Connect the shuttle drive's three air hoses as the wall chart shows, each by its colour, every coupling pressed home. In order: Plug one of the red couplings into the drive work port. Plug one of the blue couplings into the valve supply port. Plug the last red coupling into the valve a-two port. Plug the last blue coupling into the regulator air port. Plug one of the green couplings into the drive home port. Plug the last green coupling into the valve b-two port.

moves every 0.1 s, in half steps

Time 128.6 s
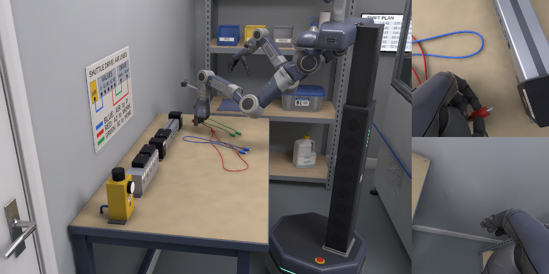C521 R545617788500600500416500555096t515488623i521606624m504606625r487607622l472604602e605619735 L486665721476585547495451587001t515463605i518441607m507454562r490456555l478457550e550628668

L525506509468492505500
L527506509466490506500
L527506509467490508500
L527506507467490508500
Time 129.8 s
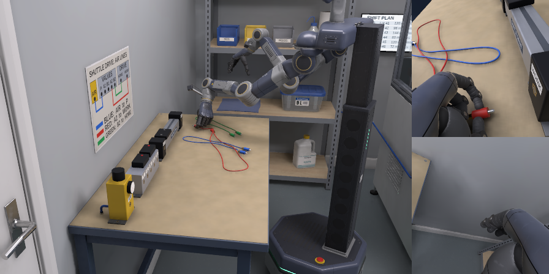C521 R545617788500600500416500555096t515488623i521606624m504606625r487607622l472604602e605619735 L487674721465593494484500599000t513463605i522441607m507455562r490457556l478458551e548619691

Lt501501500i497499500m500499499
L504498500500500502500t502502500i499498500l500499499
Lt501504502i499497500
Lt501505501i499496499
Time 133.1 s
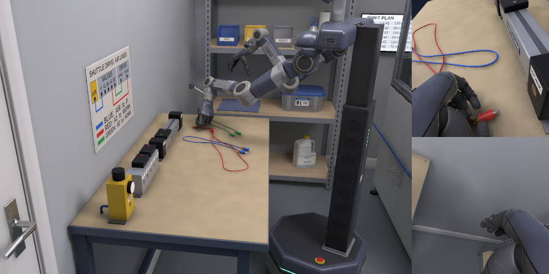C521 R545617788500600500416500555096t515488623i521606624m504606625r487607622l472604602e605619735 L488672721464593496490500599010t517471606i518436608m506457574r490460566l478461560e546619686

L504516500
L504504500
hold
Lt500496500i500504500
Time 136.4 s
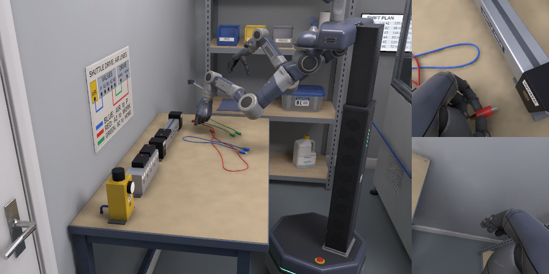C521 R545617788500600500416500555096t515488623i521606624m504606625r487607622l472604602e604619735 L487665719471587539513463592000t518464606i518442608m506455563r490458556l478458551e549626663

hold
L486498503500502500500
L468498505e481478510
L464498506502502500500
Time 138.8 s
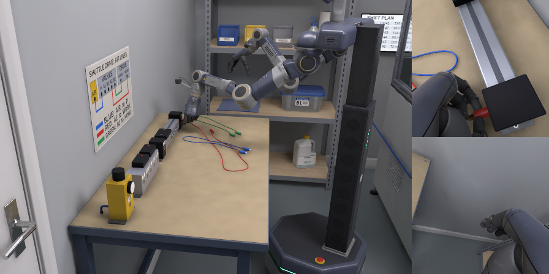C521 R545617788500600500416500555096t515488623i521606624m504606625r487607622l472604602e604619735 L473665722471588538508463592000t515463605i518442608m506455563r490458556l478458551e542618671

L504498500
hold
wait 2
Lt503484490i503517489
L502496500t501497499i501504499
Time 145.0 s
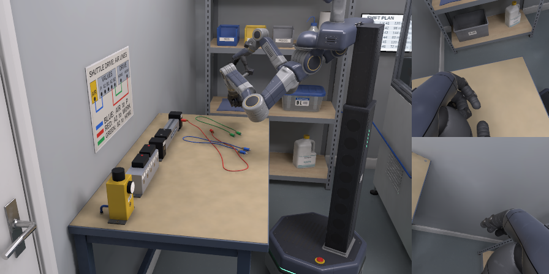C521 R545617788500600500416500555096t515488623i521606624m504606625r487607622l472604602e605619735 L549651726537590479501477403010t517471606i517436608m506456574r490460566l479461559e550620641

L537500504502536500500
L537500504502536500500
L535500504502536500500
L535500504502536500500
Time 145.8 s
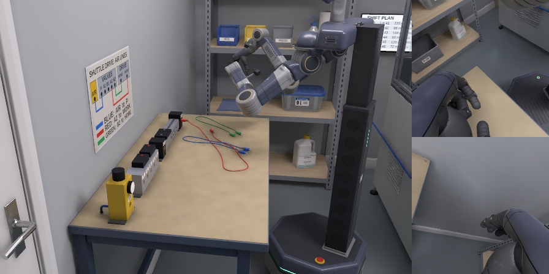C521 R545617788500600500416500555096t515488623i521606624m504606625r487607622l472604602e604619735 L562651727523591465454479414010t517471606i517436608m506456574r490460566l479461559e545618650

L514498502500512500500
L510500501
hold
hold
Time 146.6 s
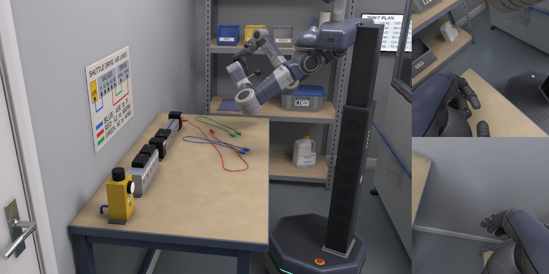C521 R545618786500600500416500555096t515488623i521606624m504606625r487607622l472604602e604619732 L563651725520591463447479418010t517471606i517436608m506456574r490460566l479461559e544618649

B492533501
B489542501
L497498494502500500500 B487549501
L500498496 B486554501
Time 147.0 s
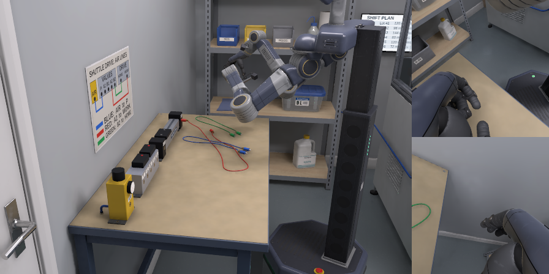C521 R538617765500600500416500554096t515488623i521606624m504606625r487607622l472604602e598619715 L556651705521591464447479417010t517471606i517436608m506456574r490460566l479461559e538618632

B486557501
L502500500 B485559500
B485559501
B485557501
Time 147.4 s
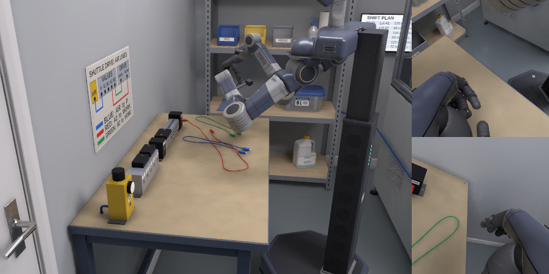C521 R530617742500600500416500554096t515488623i521606624m504606625r487607622l472604602e589619689 L548651682521591464448479417010t517471606i517436608m506456574r490460566l479461559e530618606

B486553501
B488547501
B490539501
B492531500
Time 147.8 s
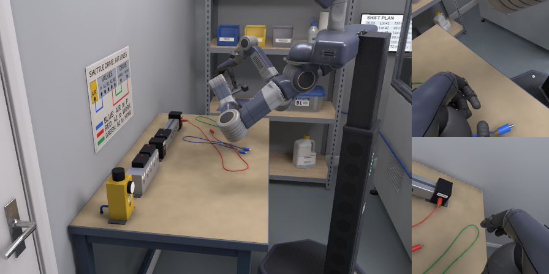C521 R522617719500600500416500554096t515488623i521606624m504606625r487607622l472604602e582619668 L541651658521591465448480417010t517471606i517436608m506456574r490460566l479461559e523618585

B495522500
B497512500
hold
hold
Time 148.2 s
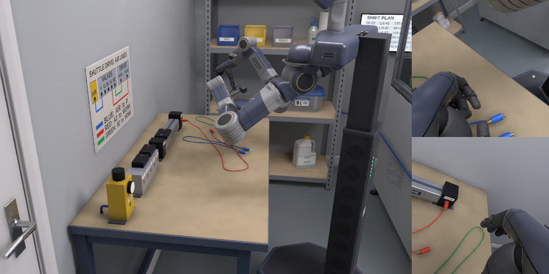C521 R520617715500600500416500554096t515488623i521606624m504606625r487607622l472604602e580619662 L539651654521591465448480417010t517471606i517436608m506456574r490460566l479461559e521618579

hold
hold
hold
hold
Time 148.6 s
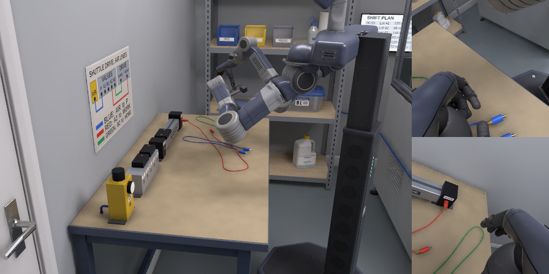C521 R521617715500600500416500554096t515488623i521606624m504606625r487607622l472604602e580619662 L539651655521591464448479417010t517471606i517436608m506456574r490460566l479461559e521618579

hold
hold
hold
L504524504500498500500
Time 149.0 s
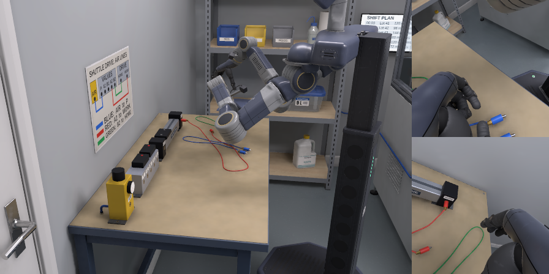C521 R521617715500600500416500554096t515488623i521606624m504606625r487607622l472604602e580619662 L539652655521591464448479417010t517471606i517436608m506456574r490460566l479461559e521618579

L505546508
L507546507500498500500
L507538507
L504522504
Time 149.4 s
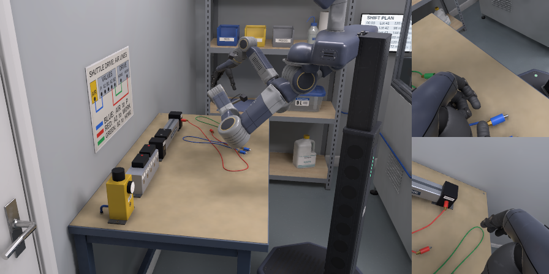C521 R521617715500600500416500554096t515488623i521606624m504606625r487607622l472604602e580619662 L540661656522591464449480416010t517471606i517436608m506456574r490460566l479461559e524622579

hold
hold
hold
L507516493
L514534484498498502500
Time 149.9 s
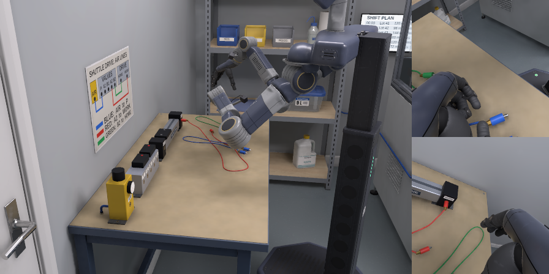C521 R521617715500600500416500554096t515488623i521606624m504606625r487607622l472604602e580619662 L540662656521591465449480416010t517471606i517436608m506456574r490460566l479461559e525623578

L514538484e516512482
L511536489
L506532495
L504528500
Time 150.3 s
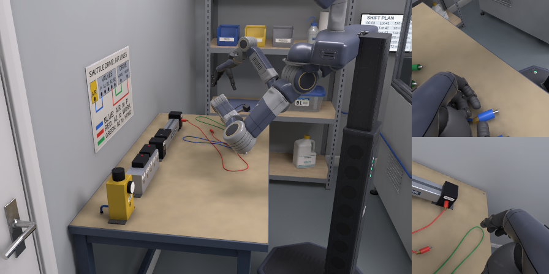C521 R521617715500600500416500554096t515488623i521606624m504606625r487607622l472604602e580619662 L542672653521591464450479416010t517471606i517436608m506456574r490460566l479461559e529626576

L507516507502500500500t501497499i501504498
L509504511506500497500t500499500i500501500
L507500507510500495500t500496499i500504499m500500499r500500499l500500499
L504502504513500493500t500501500i500500501m500500501r500500501l501500500
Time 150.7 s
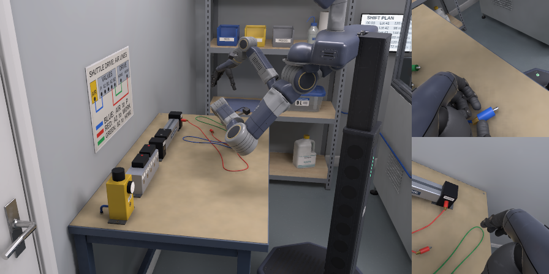C521 R521617715500600500416500554096t515488623i521606624m504606625r487607622l472604602e580619662 L543674655523592467450482416008t518469606i518438608m506456574r490460566l479461559e531628575

L504502504515500490500t500498499i500503499m500500499r500500499
L504502504515500492500t500500501i500499501m500500501r500500501l500500501
Li500499500
L504500502502500498500t499500501
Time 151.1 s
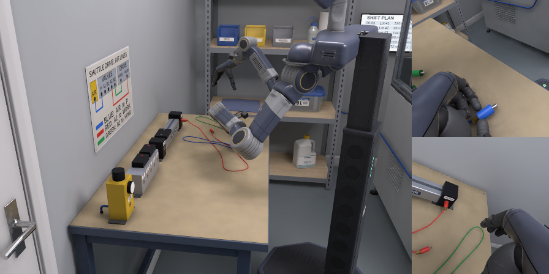C521 R521617715500600500416500554096t515488623i521606624m504606625r487607622l472604602e580619662 L544674655528593477449494414006t518469606i518438608m506456574r490460566l478461560e535631573

hold
Lt500495500i501505500
Li500505500
Lt500497500i500505500
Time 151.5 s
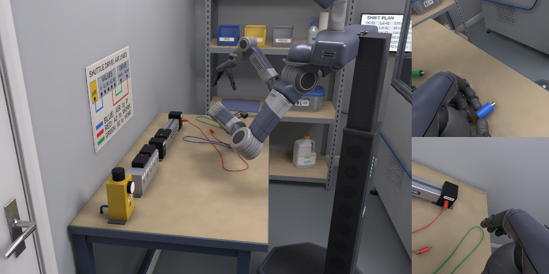C521 R521617715500600500416500554096t515488623i521606624m504606625r487607622l472604602e580619662 L544674656529593477449495414004t517467607i518440608m506456574r490460566l478461560e535631573

Lt501491494i502509494m500500498r500500498l501500499
Lt503480487i504518487m500500497r500500497l501500497
Lt504473480i506524480m500500497r500500497
Lt504475483i505523482m500500497r500500497l501500497
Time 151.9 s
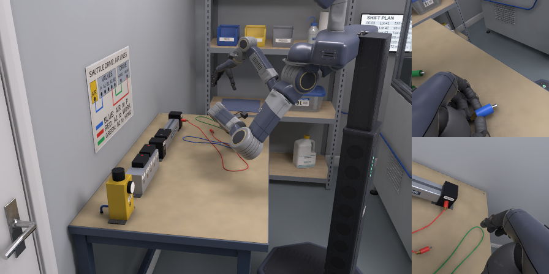C521 R521617715500600500416500554096t515488623i521606624m504606625r487607622l472604602e580619662 L544675656529593477449494414000t517463604i519441607m507456572r490460564l479461558e535631573

Lt504477486i505523484m500500497r500500497l501499497
Lt504481490i504520487m500500497r500500497
Lt503486492i503517490m500500497r500500497l500500498
Lt503490495i502513493m500500497r500499497l500500498
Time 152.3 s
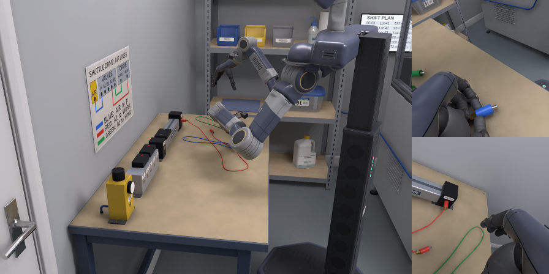C521 R521617715500600500416500554096t515488623i521606624m504606625r487607622l472604602e580619662 L544675656529593477449494414000t516463605i519441607m507456568r490460560l479460554e535631573

Lm500500497l500500498
Lt502494498i502507497m500500499r500500499l500500499
Lt500499500i501501500m500500502r500501501l500500501
Lt500501500i501499500
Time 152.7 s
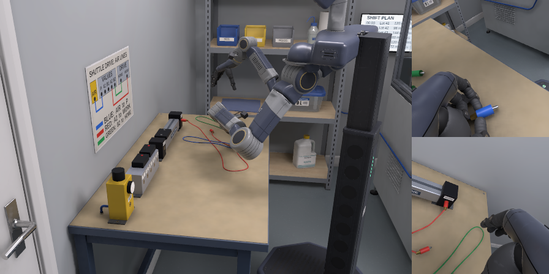C521 R521617715500600500416500554096t515488623i521606624m504606625r487607622l472604602e580619662 L544675656529593477449494414001t516465606i519441608m507456566r490460559l479461553e535631573

Li500499499
Lt500500499r500500501
hold
L502498500
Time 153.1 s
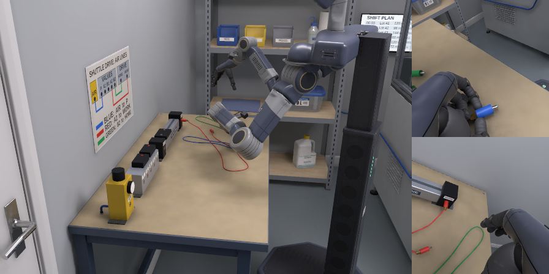C521 R521617715500600500416500554096t515488623i521606624m504606625r487607622l472604602e580619662 L544675656529593477449494414003t516466605i519439608m507456568r490460560l478460554e535631573

L502496500
L502494500t502497500i500504499m500500506r500499505l500500505
Lt502492497i500508496m500500503r500499503l500500503
Lt502487494i501512493m500500499r499499499l500499499
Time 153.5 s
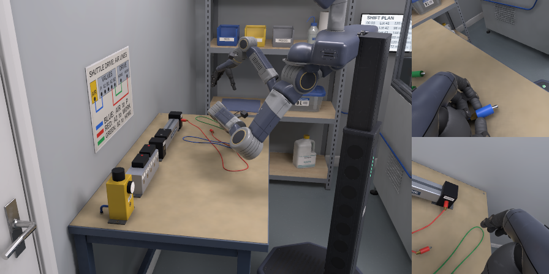C521 R521617715500600500416500554096t515488623i521606624m504606625r487607622l472604602e580619662 L544674655529593477449494414002t517465605i519440607m507457571r490460563l478461557e534631573

Lt502488494l501499498
Lt502488494i502511494m500500497r500500497l501499498
Lm500500497r500499497l501499498
Lm500500497
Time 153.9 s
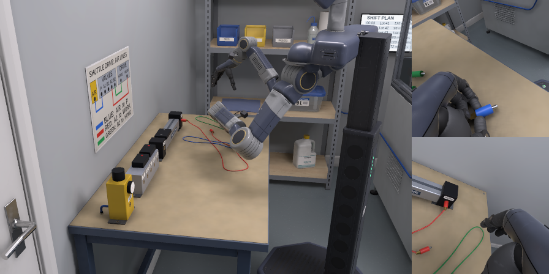C521 R521617715500600500416500554096t515488623i521606624m504606625r487607622l472604602e580619662 L544674655529593477449494414000t517463605i518441607m507456567r490459560l479459554e534631573

Lm500500497r500499497l500500498
hold
L502500502m500499498r500499498l500500498
L502504502
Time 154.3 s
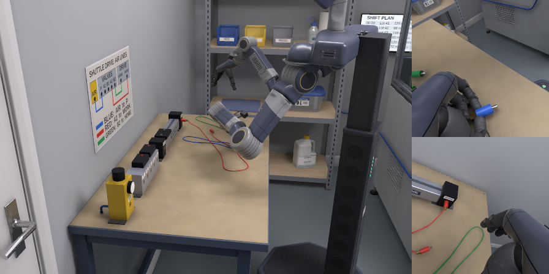C521 R521617715500600500416500554096t515488623i521606624m504606625r487607622l472604602e580619662 L544674656529593477449494414000t517463605i518440607m507456564r490458557l478459552e534631573

Lt501494497i501507497
Lt500499500i500501500m500501501r500500501l500500501
L502500500t500501500i500499500r500501501
Lt500502501i500498500
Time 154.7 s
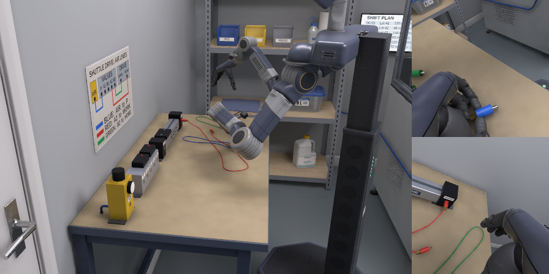C521 R521617715500600500416500554096t515488623i521606624m504606625r487607622l472604602e580619662 L544675656529593477449494414002t516465605i518439608m507456564r490458557l478459552e535631573

Li500498499
Lt500501500
hold
Lt501501499m500500501r500500501l501501501
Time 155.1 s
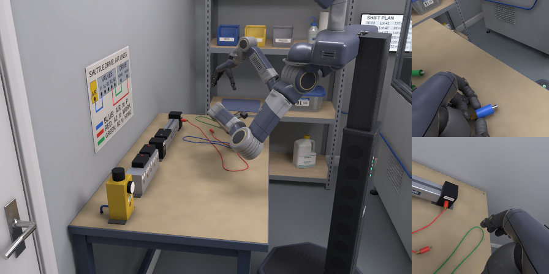C521 R521617715500600500416500554096t515488623i521606624m504606625r487607622l472604602e580619662 L544675656529593477449494414005t516466606i518437607m507456564r490459557l478459552e535631573

Lt501496501i500504501m499500510r500501509l501502507
hold
Lt500497501i500504501
Lt501493496i501508496m500499501r500500501l500500501
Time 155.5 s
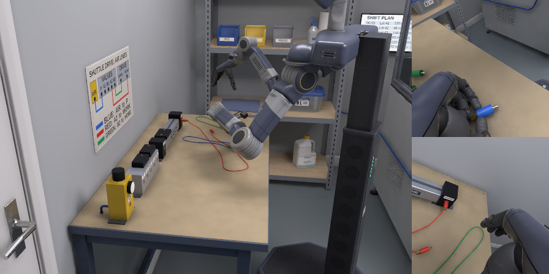C521 R521617715500600500416500554096t515488623i521606624m504606625r487607622l472604602e580619662 L544674656529593477449495414002t517465607i518439608m506457574r490460566l479461559e535631573

Lt503483488i504517488m500500497r500500497l500500498
Lt504475480i506524480
Lt503479485i505521485m500500497r500500497l501499497
Lt502483489i504518489m500500497r500500497
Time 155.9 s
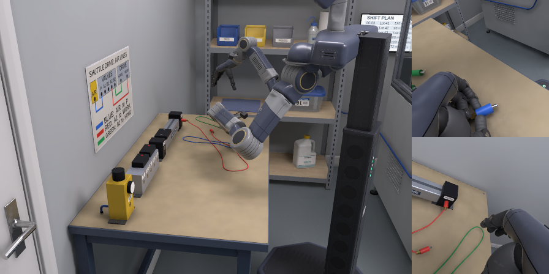C521 R521617715500600500416500554096t515488623i521606624m504606625r487607622l472604602e580619662 L544675656529593477449494414000t518462605i518440607m506457570r490460562l479460556e535631573

Lt502487492i503515492m500500497r500500497l501499498
Lt501490494i502512494m500500497r500500497l500500498
Lm500500497r500500497l500500498
Lt500494497i501507497m500500499r500500499l500500499
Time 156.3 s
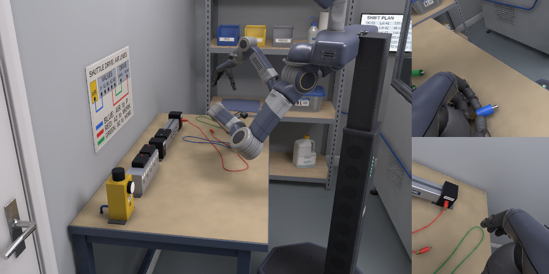C521 R521617715500600500416500554096t515488623i521606624m504606625r487607622l472604602e580619662 L544675656529593477449494414000t518463605i518441607m506457566r490460559l479460554e535631573

Lt500499500i500501500m500500502r500500501l500500501
Lt500501500i500499500
Lt501502500i500498499
Lt501502500i500498499r500500501
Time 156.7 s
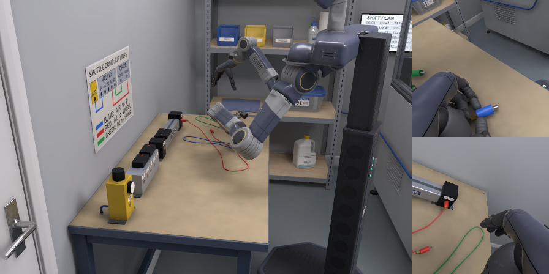C521 R521617715500600500416500554096t515488623i521606624m504606625r487607622l472604602e580619662 L544675656529593477449495414003t518466606i518438607m506457568r490460560l479460555e535631573

Lt500501500
hold
hold
L504498500
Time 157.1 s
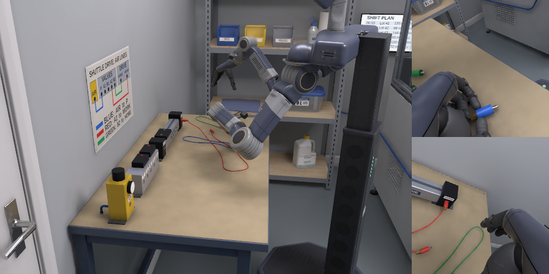C521 R521617715500600500416500554096t515488623i521606624m504606625r487607622l472604602e580619662 L544675656529593477449494414004t518466606i518438607m506457568r491460561l479460555e535631573

L504496500
L504496500t500496501i500503501m500500506r499500505l500501505
hold
Li500504501r500500504
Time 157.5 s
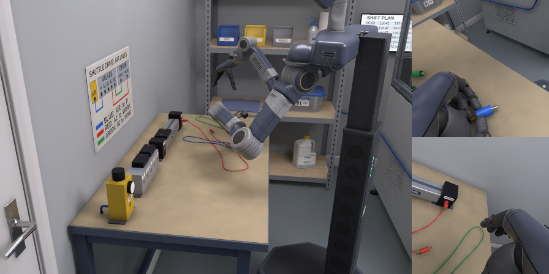C521 R521617715500600500416500554096t515488623i521606624m504606625r487607622l472604602e580619662 L544674655529593477449494414001t517464607i518439608m506457574r490460565l478461559e535631573

Lt501498498i501503498r500500501
Lt502487491i503513491m500500498r500499498l501500498
Lt503478483i505521484m500500497r500500497
Lt503475482i505523483m500500497r500500497l501500497
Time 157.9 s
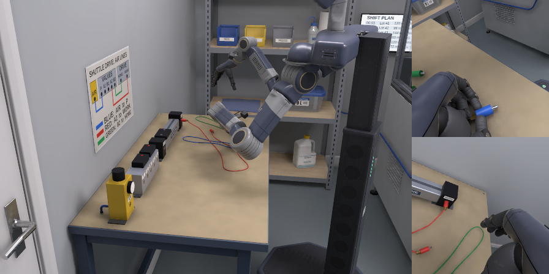C521 R521617715500600500416500554096t515488623i521606624m504606625r487607622l472604602e580619662 L544674655529593477449494414000t518463605i518440607m506457572r490460564l479461558e535631573

Li505524483m500500497r500500497l501500497
Lt503478485i505522485m500500497r500500497
Lt502482488i504519488m500500497r500500497l500500498
Lt502486491i503515491m500500497r500500497l500500498
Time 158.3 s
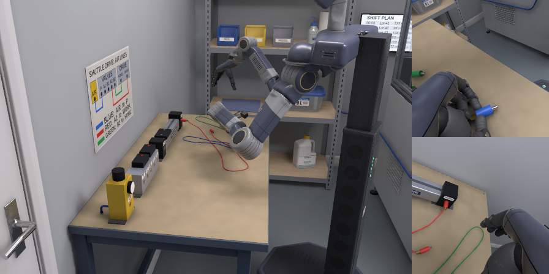C521 R521617715500600500416500554096t515488623i521606624m504606625r487607622l472604602e580619662 L544674655529593477449494414000t518463606i518440608m506457568r490460561l479461555e535631573

Lt501492495i502509495m500500499r500500499l500500499
Lt500499500i500501500m500500502r500500501l500500501
Lt500501500i499499500m500500502
Lt500503500i499497500
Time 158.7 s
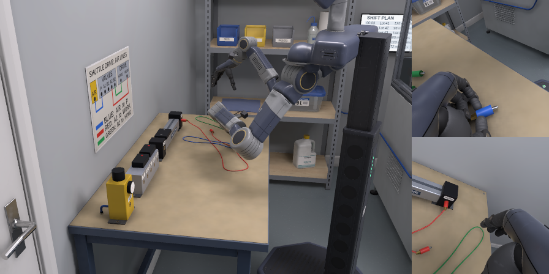C521 R521617715500600500416500554096t515488623i521606624m504606625r487607622l472604602e580619662 L544674655529593477449495414002t518464606i518439608m506457569r490460561l479461555e535631573

Lt500503500r500500501
hold
Lt500502500m500500501r500500501l501500501
Lt500502500m500500503r500500502l500500502
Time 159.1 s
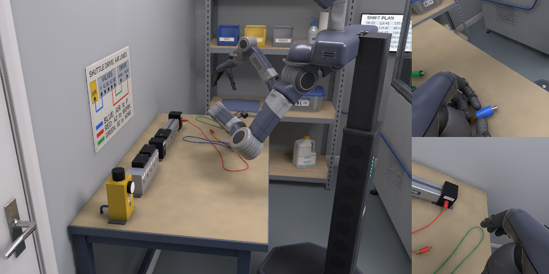C521 R521617715500600500416500554096t515488623i521606624m504606625r487607622l472604602e580619662 L544674655529593477449494414005t518467606i518437608m506457570r490460562l479461556e535631573

Lt500502500m500500504l500500503
L504500500r500500502l500500502
L504502500t500495500i501505500m500500503r500500503l500500502
Lt500495500
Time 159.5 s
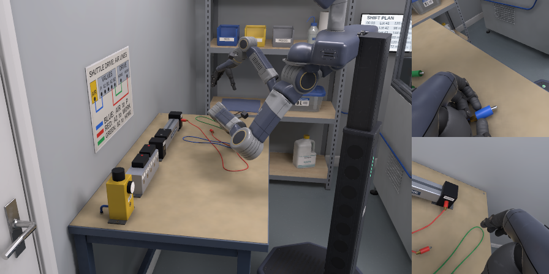C521 R521617715500600500416500554096t515488623i521606624m504606625r487607622l472604602e580619662 L544675655529593477449494414003t518466606i518439608m506457574r490460565l478461559e535631573

Li500505500
Lt500499498i500504498
Lt501487492i502514491m500500497r500499498l501500498
Lt503478485i505521484r500500497
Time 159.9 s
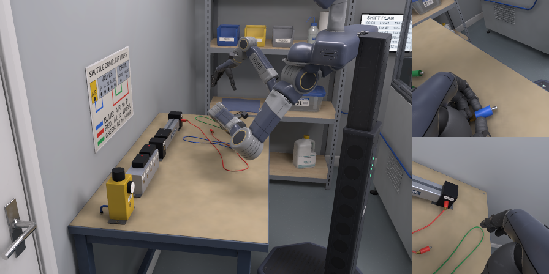C521 R521617715500600500416500554096t515488623i521606624m504606625r487607622l472604602e580619662 L544675655529593477449494414001t518465605i518441607m506457574r490460565l479461559e535631573

Lt504475482i506523482m500500497l501499497
Lt504475482i506524482m500500497r500500497
Lt503477485i505522485m500500497r500500497l501500498
Lt502481489i504519488m500500497r500500497l500500498
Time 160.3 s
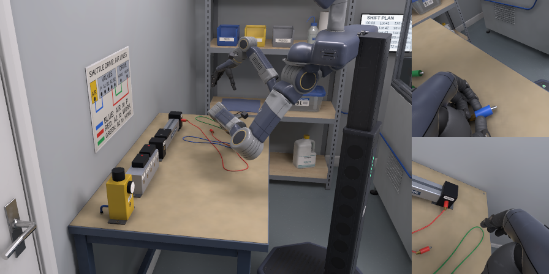C521 R521617715500600500416500554096t515488623i521606624m504606625r487607622l472604602e580619662 L544675655529593477449494414000t518463606i518441608m506457569r491460561l479460555e535631573

Lt502486492i503516491m500500497r500500497l500500498
L502488500t502489494i503513493m500500497l500500498
L500462500500498500500m500500497r500499497l500499498e486486498
L495450492500492500500e488484485
